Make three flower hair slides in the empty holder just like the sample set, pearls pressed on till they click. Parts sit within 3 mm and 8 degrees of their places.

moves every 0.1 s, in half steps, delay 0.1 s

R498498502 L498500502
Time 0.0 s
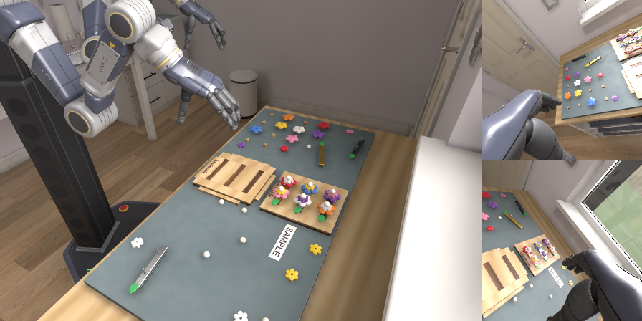C536 R481579398500600500600500491096t515488623i521606624m504606625r487607622l472604602e408584418 L468573511500600501400500509096t515512623i521394624m504394625r487393622l472396602e396569480

B503501495
B512503484
B524505468
L506502502 B535507453
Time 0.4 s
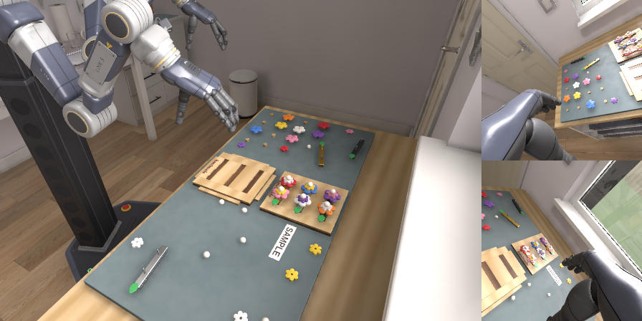C536 R481578393500600500599500486096t515488623i521606624m504606625r487607622l472604602e410584417 L473572507501600501401501514096t515512623i521394624m504394625r487393622l472396602e401569479

B543509443
B548510436
B550510434
B548509435
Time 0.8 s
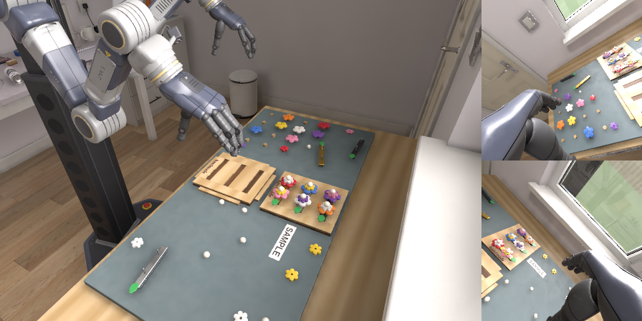C536 R484579373500600500595500468096t515488623i521606624m504606625r487607622l472604602e417584409 L498573486500600501405500533096t515512623i521394624m504394625r487393622l472396602e420569472

B543508442
B536507452
B526506465
B514503480
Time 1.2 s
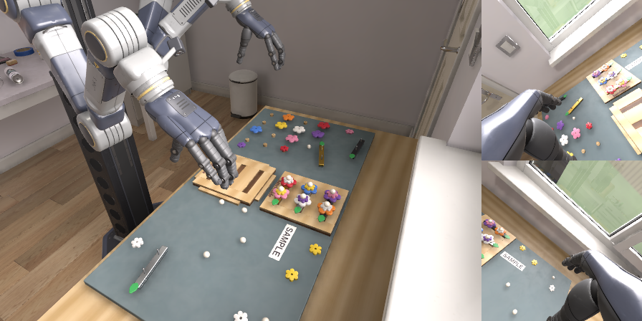C536 R482579356500600501589500454096t515488623i521606624m504606625r487607622l472604602e421584402 L513573465500600501411500547096t515512623i521394624m504394625r487393622l472396602e434569464

hold
hold
hold
hold
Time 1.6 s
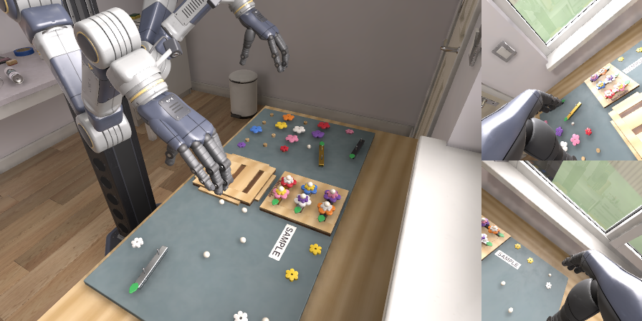C536 R480578355500600500588500453096t515488623i521606624m504606625r487607622l472604602e421584402 L512572464501600500412501547096t515512623i521394624m504394625r487393622l472396602e434569464

hold
hold
hold
hold
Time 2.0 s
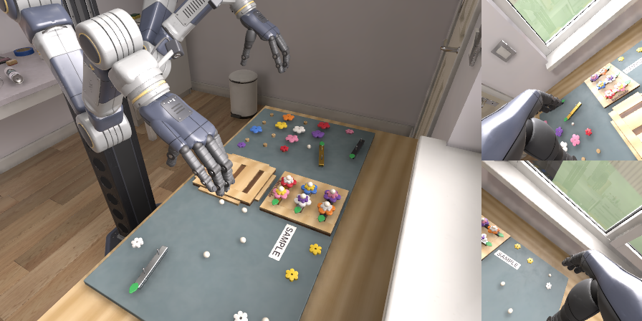C536 R482579355500600500588500453096t515488623i521606624m504606625r487607622l472604602e422584402 L514573464500600501412500547096t515512623i521394624m504394625r487393622l472396602e435569463

hold
hold
R500502502 L500502502
R500512502e502512500 L500514502e502512498
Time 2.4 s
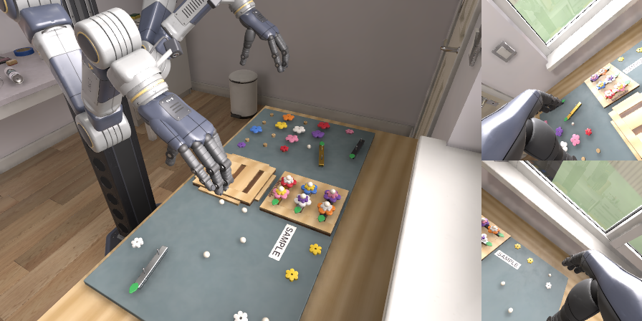C536 R481579355500600500588500453096t515488623i521606624m504606625r487607622l472604602e421584402 L513573464501600501412500547096t515512623i521394624m504394625r487393622l472396602e435569464

R500528502e502530498 L500528502e502530498
R500540502e500542500 L500542502e502542500
R500550502e496546504 L500552502e498548506
R498548504e496544504 L498550502e496548506
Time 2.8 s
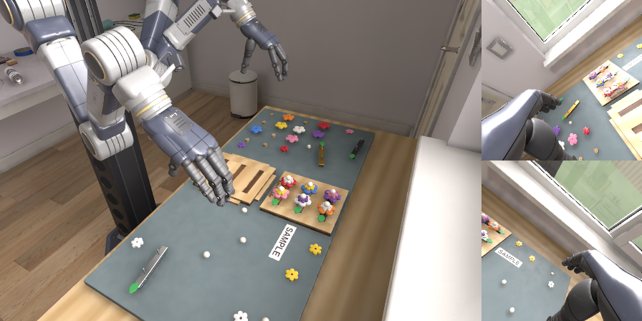C536 R481588355500600500588500453096t515488623i521606624m504606625r487607622l472604602e421592402 L514582464500600501412500547096t515512623i521394624m504394625r487393622l472396602e434578464

R498542504e498542502 L498542504e500544502
R498536502e502540498 L498536504e502538498
R500538502e502540498 L500538502e502540498
R500538502e502540498 L500540502e502540498
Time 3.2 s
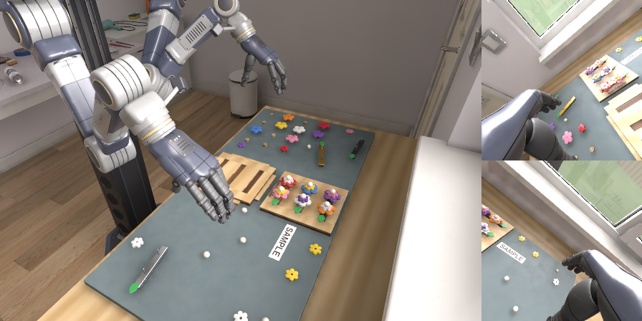C536 R481597355500600500588500453096t515488623i521606624m504606625r487607622l472604602e421601403 L513591464501600501412500547096t515512623i521394624m504394625r487393622l472396602e434587465

R500538502e502540498 L500538502e502538498
R498528502e506536494 L498528502e506532492
R498514502e506522494 L498514502e507520490
hold
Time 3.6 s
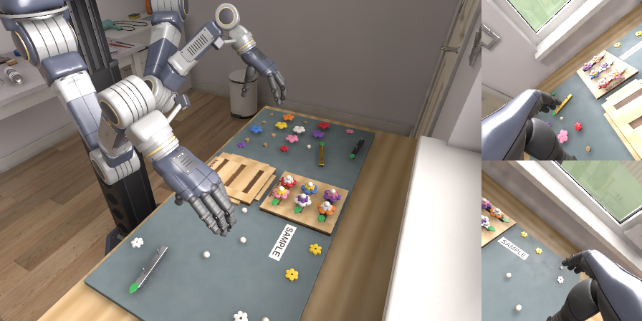C536 R481604355500600500588500453096t515488623i521606624m504606625r487607622l472604602e422609402 L513598464501600500412500547096t515512623i521394624m504394625r487393622l472396602e435594463

hold
hold
hold
hold
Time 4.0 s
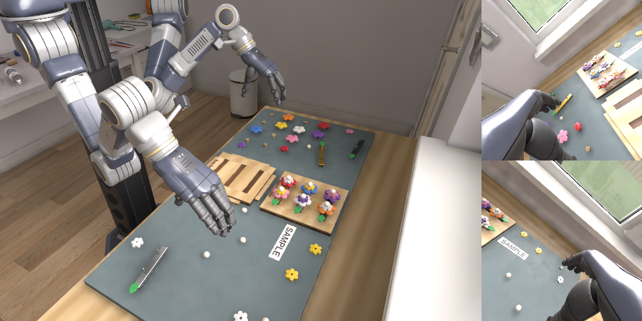C536 R481604355500600500588500453096t515488623i521606624m504606625r487607622l472604602e422609402 L513598464501600500412500547096t515512623i521394624m504394625r487393622l472396602e435594463

L500500502
L502496498500502498500
L506490494498504496500
L513484491498506494500e514500497
L517478485498508492500e522500497
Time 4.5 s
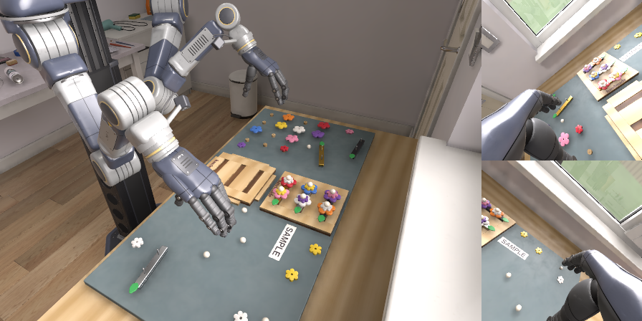C536 R481604355500600500588500453096t515488623i521606624m504606625r487607622l472604602e422609402 L515596462503600500413503550096t515512623i521394624m504394625r487393622l472396602e436594463

L521472481499510490500e524500497
L523466477499514486500e528498498
L528460476501516482500e534500498
L530456474501516480500e540498498
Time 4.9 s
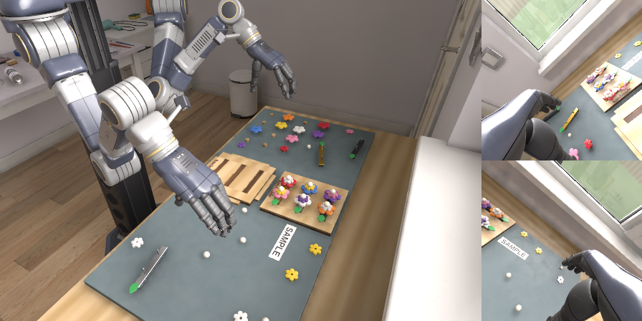C536 R481604355500600500588500453096t515488623i521606624m504606625r487607622l472604602e422609402 L521589457513599500419511558096t515512623i521394624m504394625r487393622l472396602e443594462

L534450474503518480500e544496499
L534446472505520478500e550496503
L534442470508520474500e552498505
L536442472510522473500e556498507
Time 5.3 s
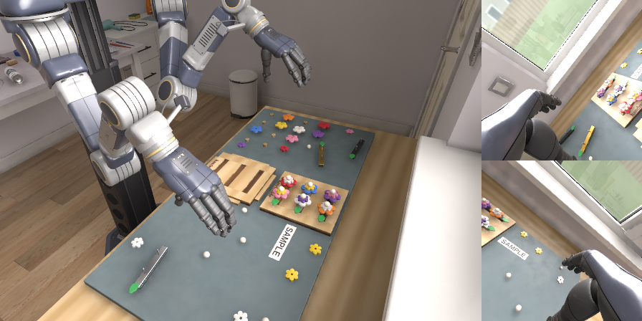C536 R481604355500600500588500453096t515488623i521606624m504606625r487607622l472604602e422609402 L529577450530595501432520570096t515512623i521394624m504394625r487393622l472396602e453593463

L536440472512524471500e561496512
L534442474516524471500e563496518
L532446476520522471500e565494522
L531452478524522471500e567494526
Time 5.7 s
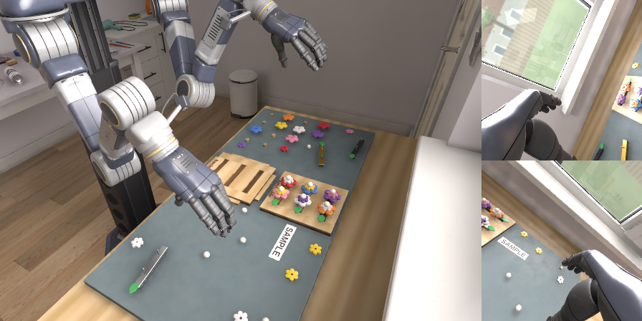C536 R481604355500600500588500453096t515488623i521606624m504606625r487607622l472604602e422609402 L538564444550586506450523584096t515512623i521394624m504394625r487393622l472396602e467591466

L531460480530522472500e568494532
L533470484534522472500e570492540
L535480488538520474500e569492546
L536492494539518478500e567490550
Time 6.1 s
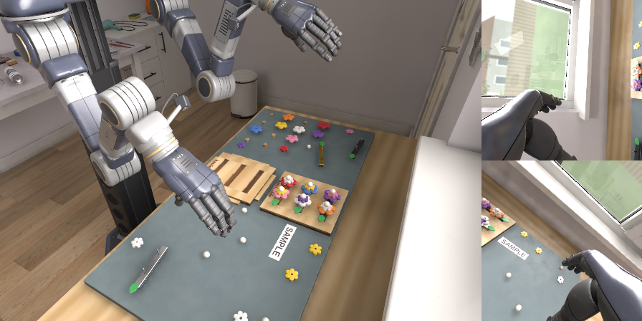C536 R481604355500600500588500453096t515488623i521606624m504606625r487607622l472604602e422609402 L546557440568571517468507594096t515512623i521394624m504394625r487393622l472396602e482589474

L536502498539516482500e563490556
L536508500533512486500e560488560
L532510498517504491500e558484566
L525510491494496500500e554482569
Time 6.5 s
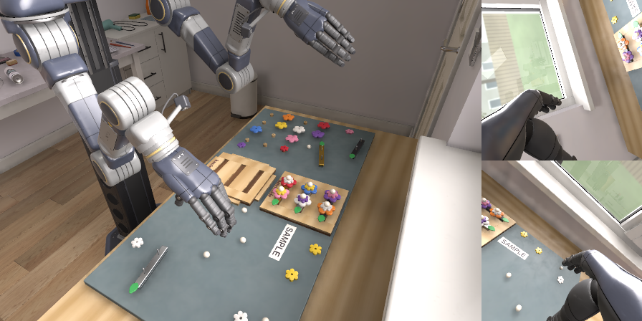C536 R481604355500600500588500453096t515488623i521606624m504606625r487607622l472604602e422609402 L555558440576558527475488596096t515512623i521394624m504394625r487393622l472396602e496586487

L515512487475490509500e550478571
L507520486465486516500e544478571
L505528488465484520500e538478570
L504538494466484524500e532476570
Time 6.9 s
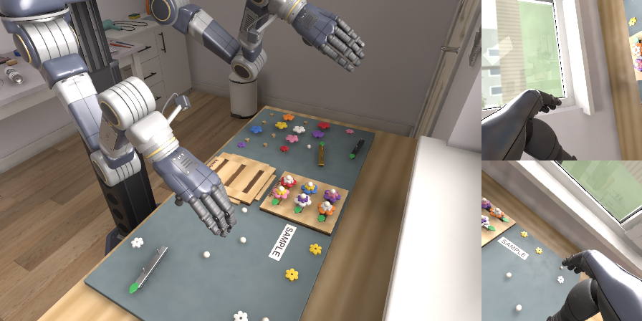C536 R481604355500600500588500453096t515488623i521606624m504606625r487607622l472604602e422609402 L557563437567571521466505594096t515512623i521394624m504394625r487393622l472396602e506581503

L504546504468482526500e526476570
L503554512472478528500e520478567
L503560518476476531500e514478565
L505562524476474533500e510478563
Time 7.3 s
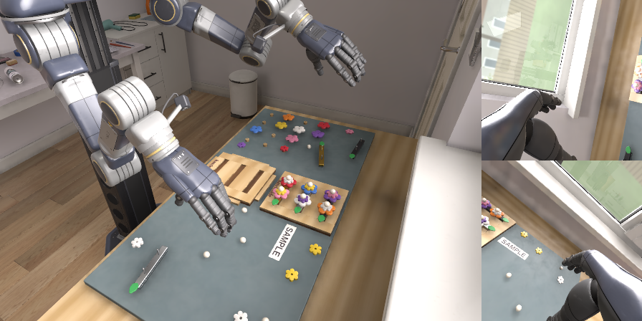C536 R481604355500600500588500453096t515488623i521606624m504606625r487607622l472604602e422609402 L558576438548587514449515585096t515512623i521394624m504394625r487393622l472396602e510576518

L502562530478472533500e506480560
L502560534482472531500e505480554
L502556534484472527500e501482550
L500552536486474525500e499482546
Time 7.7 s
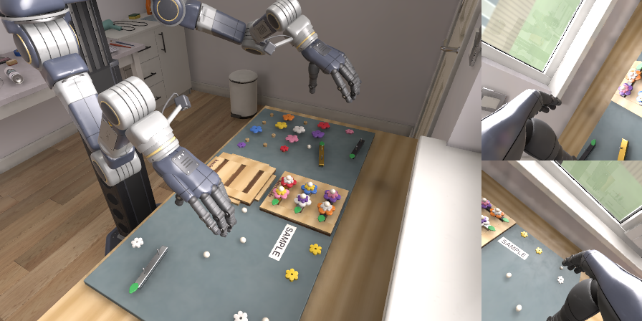C536 R481604355500600500588500453096t515488623i521606624m504606625r487607622l472604602e422609402 L557590445524597508429512569096t515512623i521394624m504394625r487393622l472396602e511572531

L498546536486474525500e498484540
L498542534489476521500e498486534
L498536530491480517500e498486526
L498528526493482514500e497490522
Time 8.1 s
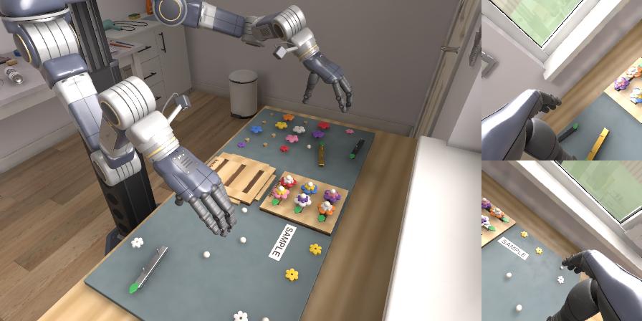C536 R481604355500600500588500453096t515488623i521606624m504606625r487607622l472604602e422609402 L557600452507600503416504555096t515512623i521394624m504394625r487393622l472396602e510569539

L499520520495486512500e497494516
L497514514498490508500e500496508
L499508510500494504500e500496504
L498502504
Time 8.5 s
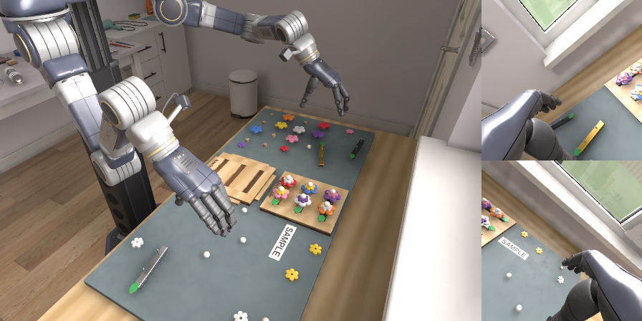C536 R481604355500600500588500453096t515488623i521606624m504606625r487607622l472604602e422609402 L557604455500600500412500547096t515512623i521394624m504394625r487393622l472396602e510568542

hold
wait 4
L496498500
L496496500
hold
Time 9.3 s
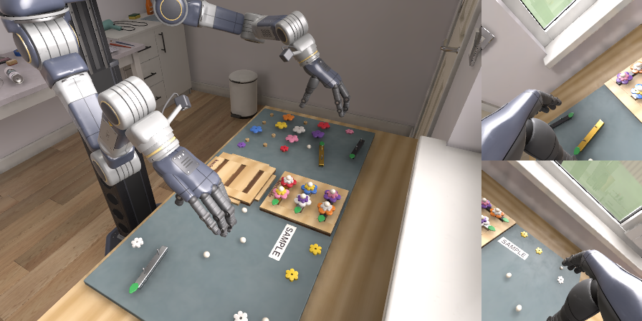C536 R481604355500600500588500453096t515488623i521606624m504606625r487607622l472604602e421609402 L556604455500600500412500547096t515512623i521394624m504394625r487393622l472396602e510568542

hold
hold
R500498500
R502492498498500498500
R506482496496498494500e501496488
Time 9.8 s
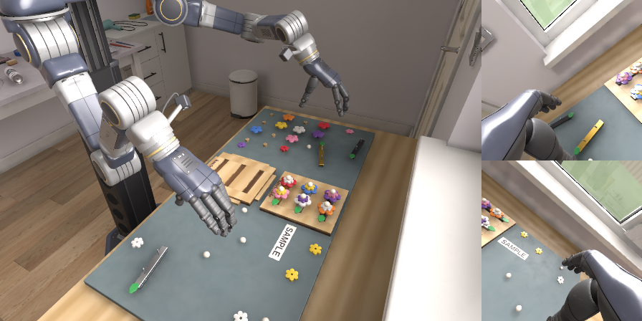C536 R482603355500600500588500453096t515488623i521606624m504606625r487607622l472604602e422609402 L556604455500600500412500547096t515512623i521394624m504394625r487393622l472396602e510568542

R512470493492496492500e499494478
R519458489491496487500e498488470
R523446487489496485500e494484462
R523440487487494483500e491482455
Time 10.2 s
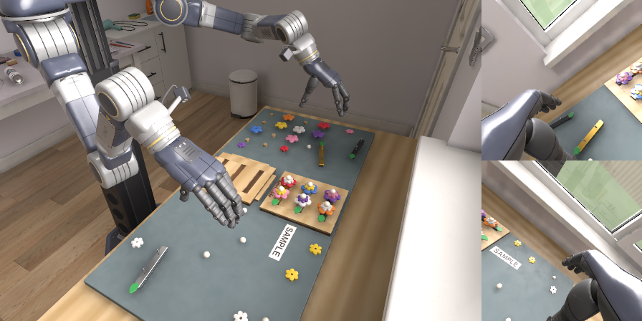C536 R486594352509599493589489456096t515488623i521606624m504606625r487607622l472604602e421606395 L556603455500600500412500547096t515512623i521394624m504394625r487393622l472396602e510568542

R523436487485492483500e485478449
R523434489485492483500e479474443
R519436491485490485500e472470440
R512444495485488487500e462468438
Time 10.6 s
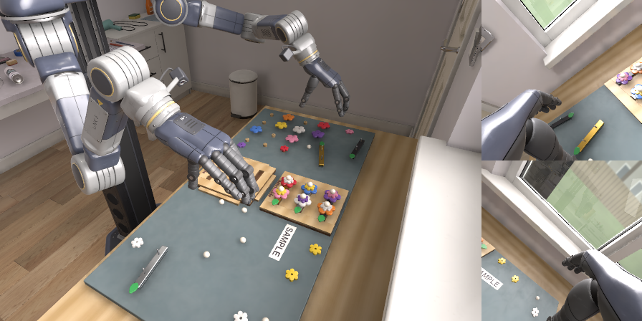C536 R492580349521596483590474464096t515488623i521606624m504606625r487607622l472604602e417601383 L556604455500600500412500547096t515512623i521394624m504394625r487393622l472396602e510568542

R508454498487488489500e454464437
R502468502490490493500e446460439
R494484502492490500500e437456442
R486504501496490504500e429454448
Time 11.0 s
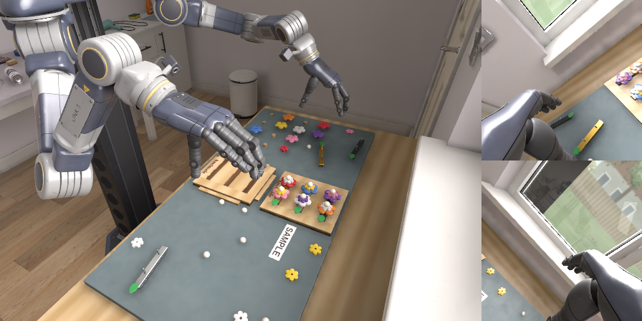C536 R493573349527593477591467474096t515488623i521606624m504606625r487607622l472604602e405592369 L556604455500600500412500547096t515512623i521394624m504394625r487393622l472396602e510568542

R478520499500492506500e426454457
R470536496505496510500e422452463
R460548496509500515500e420450471
R450556493511502515500e421452481
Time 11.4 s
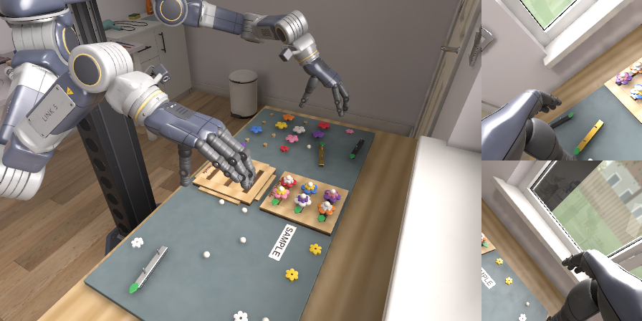C536 R487581348520596480594475476096t515488623i521606624m504606625r487607622l472604602e387581361 L556603455500600500412500547096t515512623i521394624m504394625r487393622l472396602e510568542

R444560493513504515500e425456489 L498500502
R442562492515506515500e430456494
R442558494517508515500e438458498
R442552494517510513500e448462503
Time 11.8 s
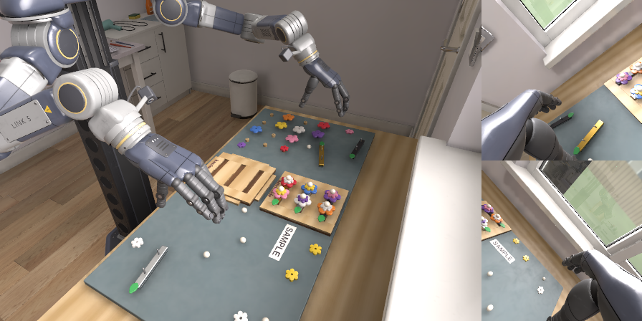C536 R474595346508599490595489470096t515488623i521606624m504606625r487607622l472604602e371572360 L556604455500600501412500547096t515512623i521394624m504394625r487393622l472396602e510568542

R448544497513510511500e456470505
R456534499511508509500e468476504
R468524500510508507500e478482503
R480516501e490486501
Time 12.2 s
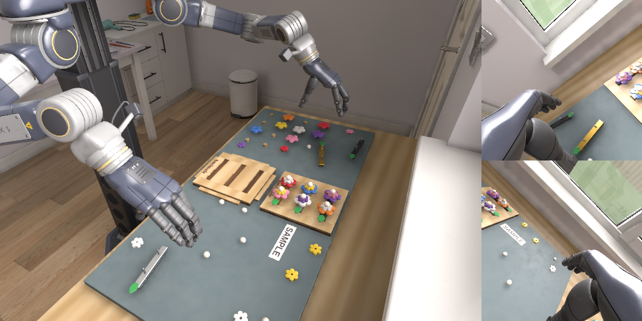C536 R464603346501600499593499463096t515488623i521606624m504606625r487607622l472604602e362567361 L556604455500600501412500547096t515512623i521394624m504394625r487393622l472396602e510568542

R490506501502502502500e496494500
hold
hold
hold
hold
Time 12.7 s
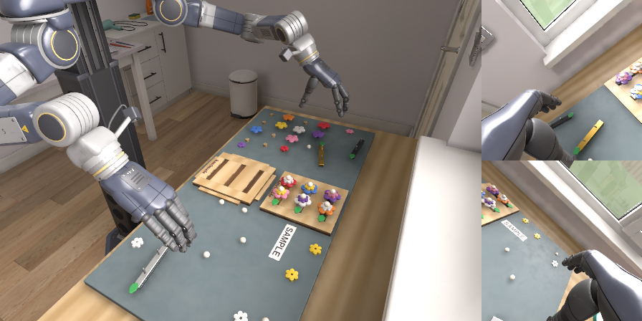C536 R463604346500600500593500462096t515488623i521606624m504606625r487607622l472604602e362566361 L556604455500600501412500547096t515512623i521394624m504394625r487393622l472396602e510568542

hold
hold
R498496502
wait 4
Li501500500r500513502l500503502
Li502500500m501500500r501546492l502524507
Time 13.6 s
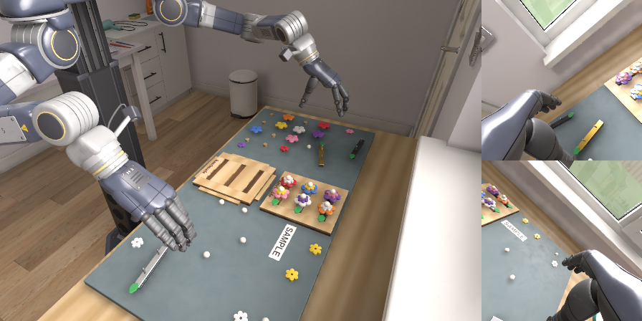C536 R463604346500600500593500462096t515488623i521606624m504606625r487607622l472604602e361566361 L556604455500600501412500547096t515512623i521394624m504394625r487396622l472396603e510568542

Lm502500500r502561468l506556494
Li502500500r502550450l507561465
Lr501521456l504539454
Lr501505475l502510464
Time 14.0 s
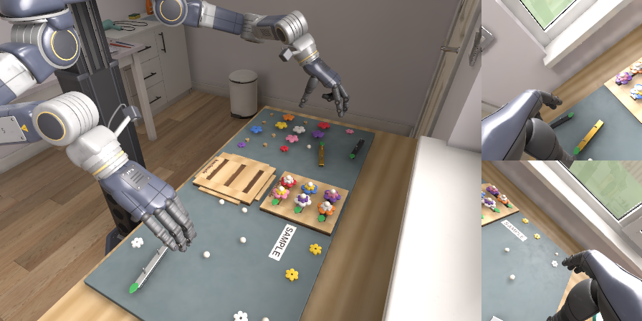C536 R463604346500600500593500462096t515488623i521606624m504606625r487607622l472604602e361566361 L556604455500600501412500547096t515512623i524395624m506394625r490460577l479462575e510568542

Ll500500488
Lr501500496l501500498
Lr500500498l501500498
Ri501500500r500487501l500497502 Ll500499497
Ri502500500m501500500r500460494l502476507 Ll500499497
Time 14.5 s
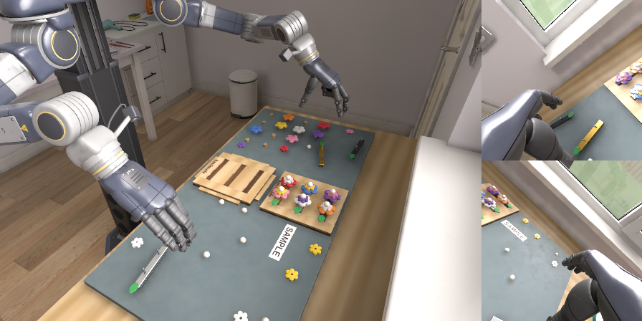C536 R463604346500600500593500462096t515488623i521606624m504606625r487606622l472604602e361566361 L556604455500600501412500547096t515512623i524395624m506394625r490460567l479462562e510568542

Rm502500500r502439468l506444494
Ri502500500m502500500r503448451l507439465
Rr502475452l504461454
Rr501495473l502490464
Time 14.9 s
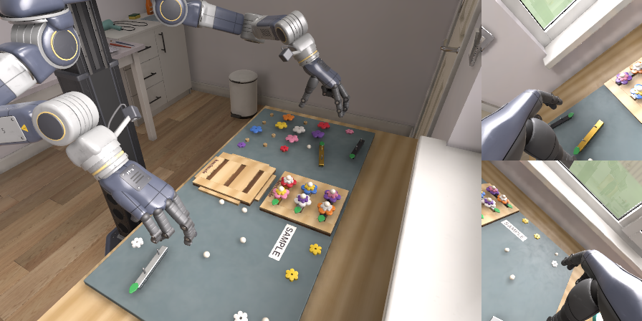C536 R463604346500600500593500462096t515488623i523605624m506606625r490541584l478541585e361566361 L556604455500600501412500547096t515512623i524395624m506394625r490460566l479461560e510568542

Rl500500488
R498500504t500501501i500497501m500498500l501501494 Lt500498501i500503501m500502500
R494508506t500510501i500487501m500490500 L500508500498496500500t500490501i500513501m500510500
R485522509t500511501i500486501m500488500 L504522500498492500500t500489501i500515501m500512500
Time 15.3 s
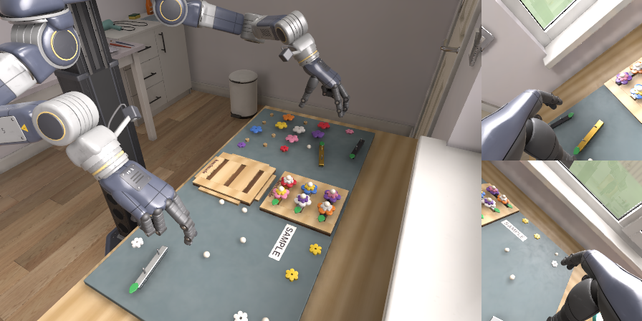C536 R463604346500600500593500462096t515489623i524604625m506605625r490540566l479539561e361566362 L556604455500600500412500547096t515511623i524396625m506395625r490460566l479461560e509568542

R471538516t500515501i500488500m500488500 L508540498500486500500t500487501i500512500m500512500
R461552522t500513500i500490499m500488500 L510554495500480500500t500488500i500510500m500512500e499518478
R454564527t500513500i500489500m500488500 L512568493500476500500t500488500i500511500m500512500
R450572529t500513500i500488500m500488500e455536553 L515576491500474500500t500488500i500511500m500512500
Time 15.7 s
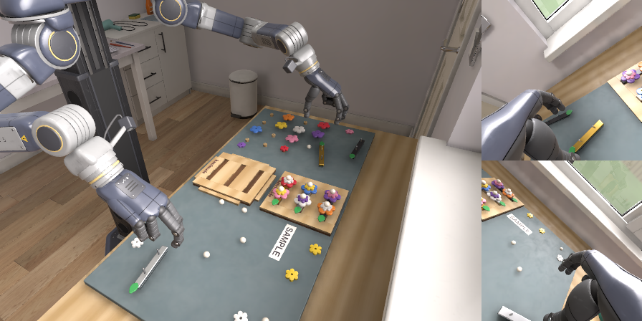C536 R456614349500600500593500462067t515506624i524586625m506589625r490540566l479539559e353574370 L558614454500600500407500536068t515495625i524414626m506411625r490460566l479461560e509573538

R456572525t500512500i500488500m500488500 L512576495500476500500t500488500i500511500m500512500
R469566518t500510500i500488500m500488500 L508566496500484498500t500489500i500512500m500512500
R481554511t500509500i500495500m500488500 L504550498t500491500i500506500m500512500
R492538506t500507500i500495500m500495500 L500534502t500492500i500506500m500505500
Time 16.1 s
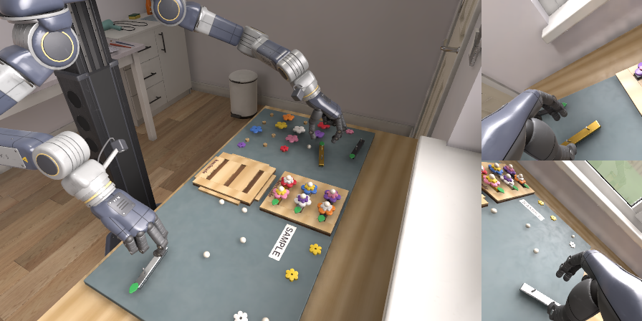C536 R448629354500600500593500462038t515520624i524572625m506574625r490540566l479539559e347580379 L561630453500600500402500522039t515481625i524428626m506426625r490460566l479461560e507580533

R498520502t500503500i500497500m500496500 L500518502t500497500m500504500
Rt500499500i500499500m500499500 L500506502500498500500t500496500
R498500502t500503499i500498499m500496499r500500499 Lt500497499i500503499m500503499r500500499
Rt500501500i500499500m500499500 L498498502t500498500i500500499m501501500
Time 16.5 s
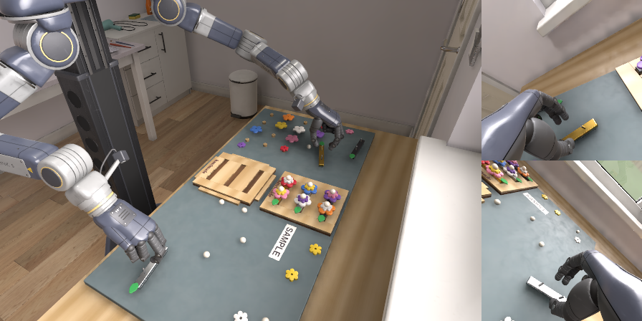C536 R448633354500600500593500462030t515523624i524569625m506569625r490540566l479539559e347582380 L561633452500600500402500521029t515476625i524432626m506432625r490460566l479461560e506581532

Rt500505499i500497499m500498499
Rt500507499i499496500m500497499r500500497l500500497 Li500499500
Rt500500501i500501500m500501500r500500501l500500501
Rt500498501i500502501r500500501l500500501
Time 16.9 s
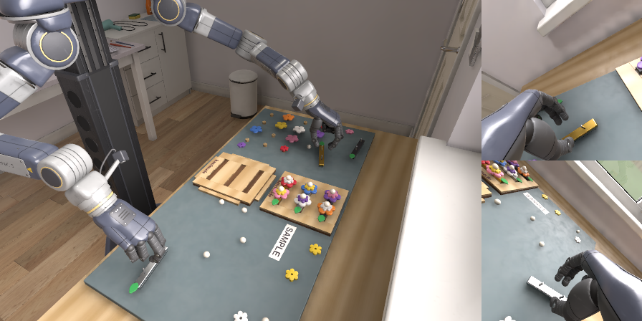C536 R448633354500600500593500462021t515529623i523565625m506566624r490540564l479539558e347582380 L561633453500600500402500521027t515474625i524432625m507432625r490460566l479461560e506581532

hold
L500498502
hold
hold
L498508504e500498504
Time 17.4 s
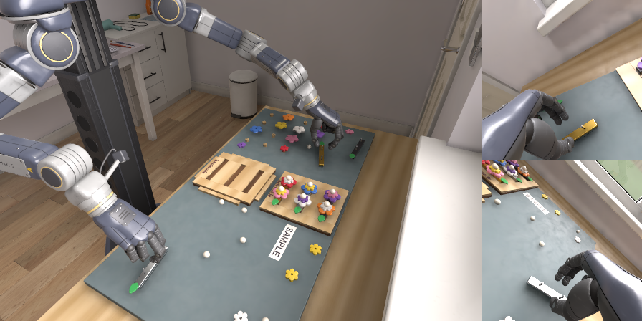C536 R448633354500600500593500462027t515526625i524568626m506568625r490540566l479539560e347582380 L561633453500600500402500521027t515474625i524432625m507432625r490460566l479461560e506581532

L496520506498500500500e498504506
L496530506
L496534504t500495500i500503501m500505500
L498528502t500494500i500510501m500510500
